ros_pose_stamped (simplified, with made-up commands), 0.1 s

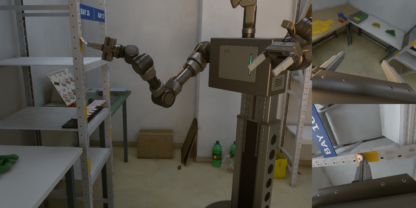R 689 -464 1328, 69 -68 23, 16 -16 -97, 0. L 466 327 1264, 77 -28 -58, -34 -94 0, 110. Base. Camera 1327 806 1380, -62 -74 -25, -77 64 0
right_pose: {position: {x: 0.6888, y: -0.4643, z: 1.3277}, orientation: {x: -0.240, y: 0.573, z: -0.723, w: 0.303}}
right_gripper: {position: 0.0003}
left_pose: {position: {x: 0.4660, y: 0.3270, z: 1.2644}, orientation: {x: 0.875, y: -0.154, z: 0.452, w: 0.079}}
left_gripper: {position: 0.1100}
base: {forward: 0.0000, left: 0.0000, turn_left: 0.000}

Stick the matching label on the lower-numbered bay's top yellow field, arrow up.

right_pose: {position: {x: 0.6991, y: -0.4742, z: 1.3214}, orientation: {x: -0.263, y: 0.627, z: -0.677, w: 0.283}}
right_gripper: {position: 0.0001}
left_pose: {position: {x: 0.4659, y: 0.3277, z: 1.2643}, orientation: {x: 0.875, y: -0.154, z: 0.452, w: 0.080}}
base: {forward: 0.0000, left: 0.0000, turn_left: 0.001}
